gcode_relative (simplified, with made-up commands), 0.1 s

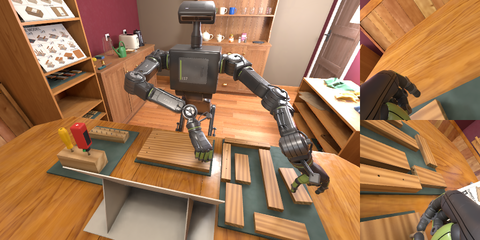R 506 128 816, 19 -2 -98, 69 72 12, 0, tips 18 37 107, 19 53 107, 6 45 65, -10 42 58, -22 41 53. L 582 510 841, -1 0 -100, 16 -99 0, 45, tips 15 -5 124, 15 -88 126, 6 -43 75, -9 -40 66, -22 -39 60. Base. Camera 1055 164 1397, -81 -20 -56, -24 97 0

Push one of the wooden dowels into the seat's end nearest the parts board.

T1 G91 G1 X-0.7 Y-0.2 Z-1.7
T1 M100 (thumb) 0.0 1.1 -0.6
T1 M100 (middle) 0.0 0.0 -0.9
T1 M100 (ring) 0.0 0.9 -0.8
T1 M100 (little) 0.7 -0.1 -1.0
T2 G91 G1 X0.0 Y0.0 Z0.0 A0.0 B0.0 C0.0 S45.1
